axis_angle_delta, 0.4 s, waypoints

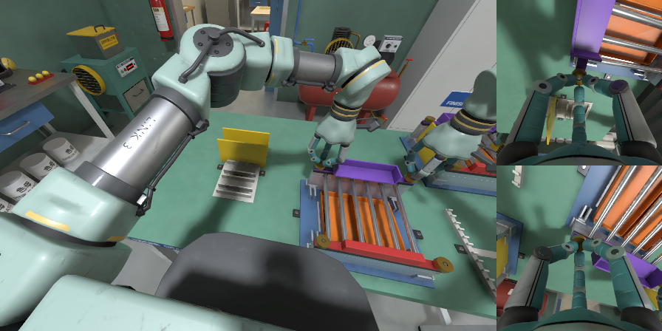R 501 -377 945, 0 0 -100, 3 100 0, 9, tips 0 -11 147, 12 7 147, -11 7 147. L 501 -127 945, 0 0 -100, -75 -67 0, 11, tips 0 13 146, 12 -6 146, -11 -7 146. Base. Camera 103 12 1330, 65 13 -75, 19 -98 0

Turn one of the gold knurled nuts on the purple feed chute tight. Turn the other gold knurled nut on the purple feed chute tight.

right position: 0.0 0.0 -0.1; rotation: 0.00 0.00 1.00 64.6; gripper: 0.7; thumb: 0.0 0.0 0.0; index: -0.1 -0.1 -0.1; middle: 0.1 -0.1 -0.1
left position: 0.1 0.0 -0.1; rotation: 0.00 0.00 1.00 64.4; gripper: 0.9; thumb: 0.0 0.0 0.0; index: -0.2 0.0 0.0; middle: 0.1 0.0 0.0
base: 0.0 0.0 0.0
